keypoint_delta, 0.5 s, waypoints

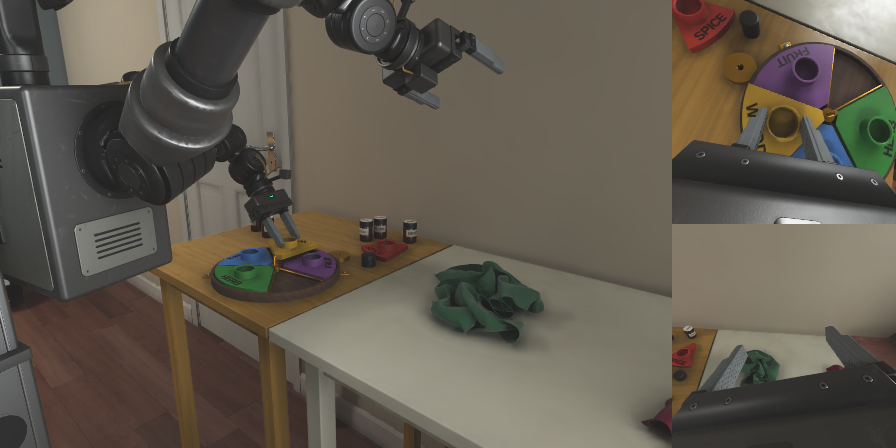R 196 -1 762, 79 38 49, 62 -43 -66, 110. L -126 354 1101, 48 80 -36, -60 0 -80, 47. Camera 1237, -1 28 96, 100 2 0

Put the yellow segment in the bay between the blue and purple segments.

R500500500499500500500500500 L500507499503500503498500496
